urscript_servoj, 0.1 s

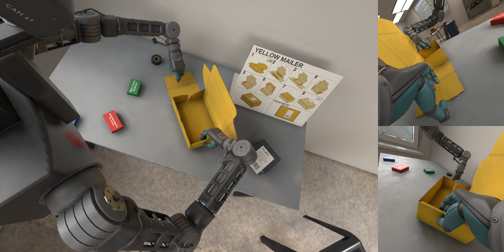R joints 18 37 -16 91 83 -89 -53, 460 -242 56, -25 15 -96, 27 96 8, 3, tips 16 41 122, 24 60 124, 5 59 123, -10 44 57. L joints 58 24 -69 49 111 -76 -96, 579 129 17, -5 -14 -99, 28 95 -15, 30, tips 16 -16 107, 16 -78 108, 6 -44 74, -10 -41 66. Torso joints 310. Base. Camera 163 -304 913, 31 18 -93, 77 -62 14
servoj([0.3101, 0.6435, -0.2790, 1.5882, 1.4501, -1.5578, -0.9215]) # right
rq_move(247) # right
set_thumb([0.016, 0.041, 0.122]) # right
set_index([0.024, 0.060, 0.124]) # right
set_middle([0.005, 0.059, 0.123]) # right
set_ring([-0.010, 0.044, 0.057]) # right
servoj([1.0174, 0.4208, -1.2042, 0.8494, 1.9299, -1.3334, -1.6715]) # left
rq_move(176) # left
set_thumb([0.016, -0.016, 0.107]) # left
set_index([0.016, -0.078, 0.108]) # left
set_middle([0.006, -0.044, 0.074]) # left
set_ring([-0.010, -0.041, 0.066]) # left
set_torso([0.310])
set_base([0.000, 0.000, 0.0000])

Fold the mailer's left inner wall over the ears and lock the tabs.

servoj([0.3094, 0.6440, -0.2805, 1.5878, 1.4480, -1.5598, -0.9128]) # right
rq_move(255) # right
set_thumb([0.019, 0.073, 0.104]) # right
set_index([0.021, 0.045, 0.118]) # right
set_middle([0.005, 0.044, 0.115]) # right
set_ring([-0.010, 0.043, 0.056]) # right
servoj([1.0169, 0.4238, -1.2046, 0.8563, 1.9288, -1.3319, -1.6665]) # left
set_thumb([0.016, -0.016, 0.106]) # left
set_middle([0.006, -0.044, 0.075]) # left
